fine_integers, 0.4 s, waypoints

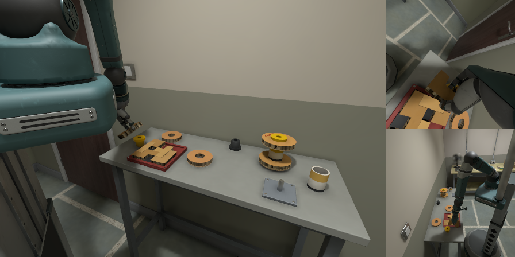R 237 383 131, 36 -30 -88, -27 87 -41, 18, tips 15 23 124, 15 68 125, 6 43 68. Base. Camera 113 -414 439, 45 81 -38, 87 -49 -1
23663,38266,13149,-4969,27388,-5291,1751,1508,2330,12427,1546,6830,12543,640,4332,6811,0,0,0

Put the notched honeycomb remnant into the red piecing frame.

28886,36260,14388,-12348,24155,-7841,293,1532,2790,12378,1521,6427,12480,632,4331,6875,-1,0,-1
